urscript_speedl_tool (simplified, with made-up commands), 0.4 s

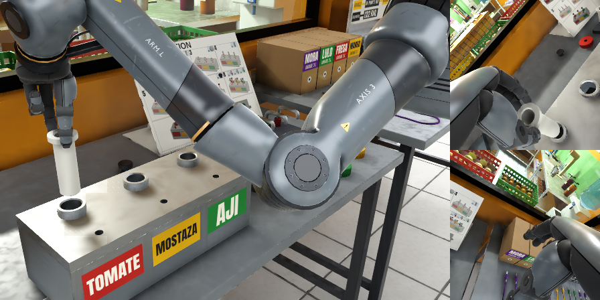R 348 77 1352, 0 100 -1, -49 1 87, 96, tips 17 -13 122, 29 106 123, 6 107 125, -18 107 121. L -240 274 633, 0 100 -1, 46 0 -89, 37, tips 17 -19 124, 26 -72 125, 6 -71 125, -14 -43 57. Base. Camera 543, 1 43 90, 100 -3 0

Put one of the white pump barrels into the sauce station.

right: speedl(in_tool([0.000, 0.000, 0.000, 0.00, 0.00, 0.00]), a=5)
right: rq_move(0)
right: set_thumb([0.000, 0.000, 0.000])
right: set_index([0.000, 0.000, 0.000])
right: set_middle([0.000, 0.000, 0.000])
right: set_ring([0.000, 0.000, 0.000])
left: speedl(in_tool([0.001, -0.004, 0.067, 0.00, -0.01, 0.00]), a=5)
left: rq_move(196)
left: set_thumb([0.000, 0.000, 0.000])
left: set_index([0.000, 0.000, 0.000])
left: set_middle([0.000, 0.000, 0.000])
left: set_ring([0.000, 0.000, 0.000])
set_base([0.000, 0.000, 0.000])
